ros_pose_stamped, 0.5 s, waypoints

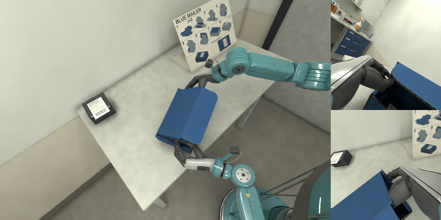R 619 -59 146, 10 71 -70, 76 -51 -41, 96, tips 14 -6 125, 22 110 122, 4 108 124. L 525 121 113, 93 -34 -14, -34 -94 -1, 4, tips 22 -40 124, 22 -62 128, 4 -57 126. Base. Camera 366 301 675, 45 -36 -82, -73 -68 -10
right_pose: {position: {x: 0.6188, y: -0.0585, z: 0.1455}, orientation: {x: -0.843, y: -0.371, z: -0.205, w: 0.331}}
right_gripper: {position: 0.0960}
right_thumb: {thumb_x: 0.0139, thumb_y: -0.0059, thumb_z: 0.1247}
right_index: {index_x: 0.0220, index_y: 0.1102, index_z: 0.1225}
right_middle: {middle_x: 0.0043, middle_y: 0.1084, middle_z: 0.1237}
left_pose: {position: {x: 0.5250, y: 0.1210, z: 0.1128}, orientation: {x: 0.744, y: -0.134, z: 0.645, w: 0.109}}
left_gripper: {position: 0.0043}
left_thumb: {thumb_x: 0.0221, thumb_y: -0.0401, thumb_z: 0.1238}
left_index: {index_x: 0.0224, index_y: -0.0620, index_z: 0.1276}
left_middle: {middle_x: 0.0041, middle_y: -0.0569, middle_z: 0.1261}
base: {forward: 0.0000, left: 0.0000, turn_left: 0.000}

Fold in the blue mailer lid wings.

right_pose: {position: {x: 0.6091, y: 0.0055, z: 0.1291}, orientation: {x: -0.841, y: -0.377, z: -0.180, w: 0.344}}
right_gripper: {position: 0.0815}
right_thumb: {thumb_x: 0.0157, thumb_y: -0.0008, thumb_z: 0.1259}
right_index: {index_x: 0.0215, index_y: 0.1015, index_z: 0.1255}
right_middle: {middle_x: 0.0044, middle_y: 0.1028, middle_z: 0.1251}
left_pose: {position: {x: 0.5259, y: 0.1112, z: 0.1074}, orientation: {x: 0.745, y: -0.149, z: 0.638, w: 0.124}}
left_gripper: {position: 0.0006}
left_thumb: {thumb_x: 0.0181, thumb_y: -0.0571, thumb_z: 0.1168}
left_index: {index_x: 0.0203, index_y: -0.0411, index_z: 0.1197}
left_middle: {middle_x: 0.0047, middle_y: -0.0479, middle_z: 0.1223}
base: {forward: 0.0000, left: 0.0001, turn_left: 0.001}
